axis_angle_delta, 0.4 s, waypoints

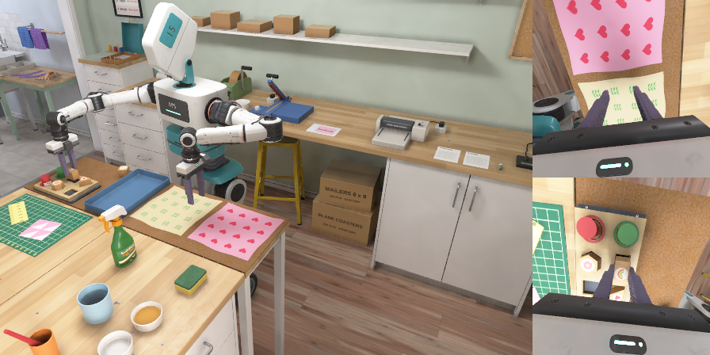R 528 -315 946, 0 0 -100, -98 -19 -1, 31. L 338 336 975, 0 0 -100, 98 18 0, 57. Base. Camera 1173 1419 1837, -66 -56 -50, -64 76 -2

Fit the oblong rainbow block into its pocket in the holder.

right position: -0.1 0.1 -0.9; rotation: -0.70 0.72 0.00 0.7; gripper: 0.0
base: 0.0 0.0 0.0
